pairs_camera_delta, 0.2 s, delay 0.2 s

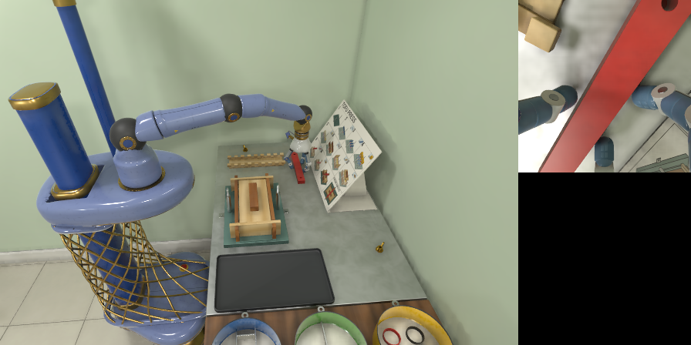R 181 -31 1361, 3 80 61, 100 -5 3, 53, tips 0 -34 146, 30 17 146, -30 17 146. Base. Camera 817, -2 -80 -60

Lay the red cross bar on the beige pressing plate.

position x=+1 y=+1 z=+1 rotation rx=+0.0 ry=+0.1 rz=-0.1 grip=-7 thumb thumb_x=+0 thumb_y=+5 thumb_z=+0 index index_x=-4 index_y=-2 index_z=+0 middle middle_x=+4 middle_y=-2 middle_z=+0 | base forward=+0 left=+0 turn_left=+0.0
